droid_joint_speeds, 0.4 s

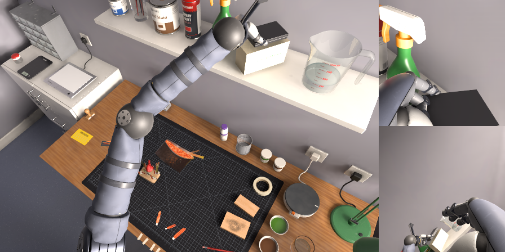R joints 96 38 -25 102 -80 58 -84, 401 -83 949, -24 97 5, 96 23 16, 96, tips 15 -12 123, 21 106 124, 4 106 125, -13 107 122, -28 104 102. L joints -37 129 58 45 67 -75 100, 602 673 790, 73 13 -67, 18 -98 0, 41, tips 14 -14 125, 15 -95 126, 6 -45 62, -10 -43 56, -22 -42 51. Torso joints 822. Camera 324 69 1256, 4 57 -82, 98 -17 -8

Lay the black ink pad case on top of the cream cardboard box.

[0.00, 0.00, 0.01, 0.00, 0.01, 0.00, 0.00, 0.00, 0.000, 0.000, 0.000, 0.000, 0.000, 0.000, 0.000, 0.000, 0.000, 0.000, 0.000, 0.000, 0.000, 0.000, 0.000, 0.04, -0.12, -0.03, 0.23, -0.07, 0.02, 0.15, 0.73, 0.000, 0.000, 0.000, -0.001, -0.004, 0.001, 0.000, 0.000, 0.000, 0.000, 0.000, 0.000, 0.000, 0.000, 0.000, 0.000]
